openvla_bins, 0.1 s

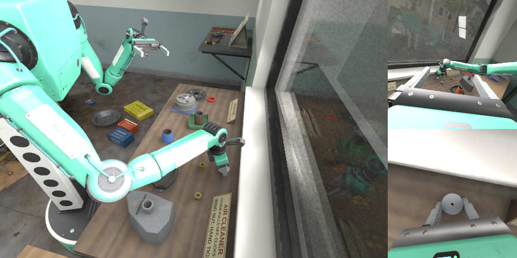R 125 166 835, 26 72 65, 14 64 -76, 52. L -170 -328 846, 57 59 -57, -80 24 -54, 110. Camera 1414, 2 -77 -64

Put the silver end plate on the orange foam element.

127 123 123 129 128 129 110 128 128 128 128 128 128 255
